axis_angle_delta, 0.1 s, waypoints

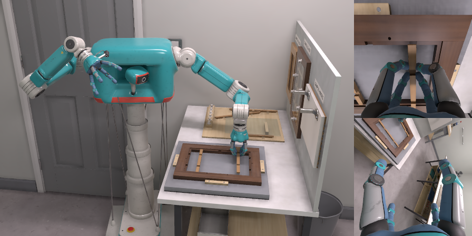R 431 -62 1246, 41 67 -62, 91 -23 34, 126, tips 0 -73 123, 72 0 123, 0 72 123, -72 0 123. L 379 514 867, -3 2 -100, -58 81 3, 16, tips 0 14 123, 16 0 122, 0 -16 123, -14 0 122. Base. Camera 1961 221 1769, -91 0 -41, 1 100 -1

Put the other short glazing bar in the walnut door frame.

right position: 0.0 0.0 0.0; ring: 0.0 0.0 0.0
left position: 0.0 0.0 -0.2; rotation: -0.03 -1.00 0.08 0.1; gripper: 0.2; thumb: 0.1 -1.6 -0.9; index: -2.2 0.0 -1.3; middle: 0.2 2.4 -1.5; ring: 2.2 0.0 -1.4
base: 0.0 0.0 0.0
